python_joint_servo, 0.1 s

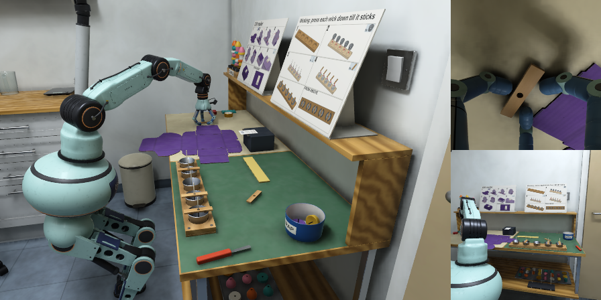R joints -43 55 49 -8 67 135, 474 457 -1, 0 0 -100, 1 -100 0, 38, tips 0 -27 132, 23 13 132, -23 14 132. Torso joints 152. Base. Camera 255 -1170 503, 19 91 -38, 98 -21 -1
arm.servo_j([-0.745, 0.968, 0.853, -0.146, 1.176, 2.358])
arm.gripper.move(0.038)
arm.move_thumb(0.000, -0.027, 0.132)
arm.move_index(0.023, 0.013, 0.132)
arm.move_middle(-0.023, 0.014, 0.132)
torso.move(0.152)
base.move(0.000, 0.000, 0.000)

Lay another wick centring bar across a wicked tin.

arm.servo_j([-0.746, 0.968, 0.853, -0.145, 1.178, 2.357])
arm.gripper.move(0.035)
arm.move_thumb(0.000, -0.025, 0.132)
arm.move_index(0.021, 0.012, 0.133)
arm.move_middle(-0.021, 0.012, 0.133)
